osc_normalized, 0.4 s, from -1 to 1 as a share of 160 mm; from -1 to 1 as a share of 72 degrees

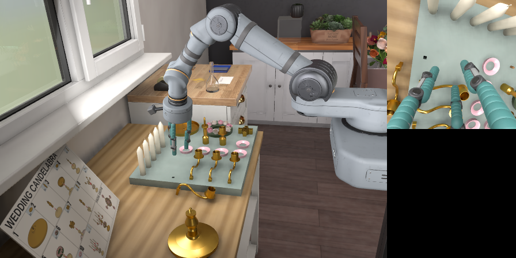R 665 -146 132, 15 -18 -97, 81 -54 22, 48. Camera 263 933 746, 27 -86 -43, -96 -27 -7

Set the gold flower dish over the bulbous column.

[0.104, -0.646, -0.053, -0.029, -0.055, -0.073, 0.24]
